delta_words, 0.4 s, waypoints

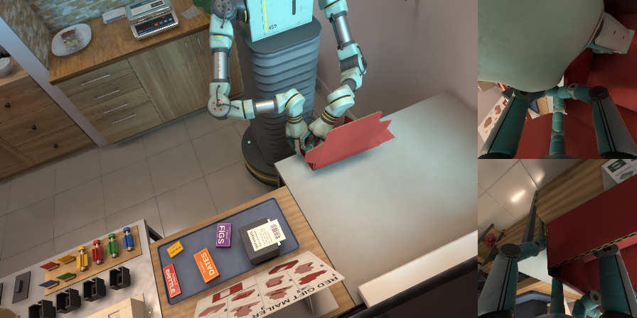R 110 998 710, 10 96 -27, 76 -25 -60, 37, tips 0 -24 146, 28 16 147, -21 12 147. L 132 935 652, -50 82 -29, 49 54 68, 0, tips 0 8 136, 6 -1 140, -5 -1 140. Base. Camera 1802, -13 82 56, 99 16 0

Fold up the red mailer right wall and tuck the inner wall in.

R right 1 down 1 tipaway 0 close 10t500508500i499500500m507496500 L right 1 open 9t500508506i501500501m499501500 B499500500
